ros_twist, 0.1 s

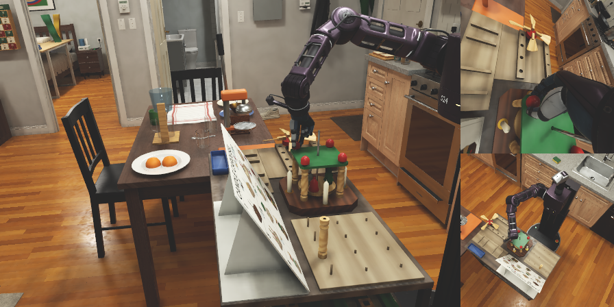R 518 -138 165, 15 21 -97, -55 -79 -26, 20, tips 13 22 105, 20 55 106, 5 55 105, -8 34 51, -18 33 46. Base. Camera 800 914 617, -6 -91 -40, -99 9 -5

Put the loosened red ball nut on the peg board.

twist: {linear: {x: 0.000, y: 0.000, z: 0.000}, angular: {x: 0.00, y: 0.01, z: 1.69}}
gripper: {position: 0.005}
thumb: {thumb_x: 0.000, thumb_y: 0.000, thumb_z: 0.000}
index: {index_x: 0.000, index_y: 0.000, index_z: 0.000}
middle: {middle_x: 0.000, middle_y: 0.000, middle_z: 0.000}
ring: {ring_x: 0.001, ring_y: 0.000, ring_z: -0.014}
little: {little_x: 0.000, little_y: 0.006, little_z: -0.012}
cmd_vel: {linear: {x: 0.000, y: 0.000}, angular: {z: 0.00}}
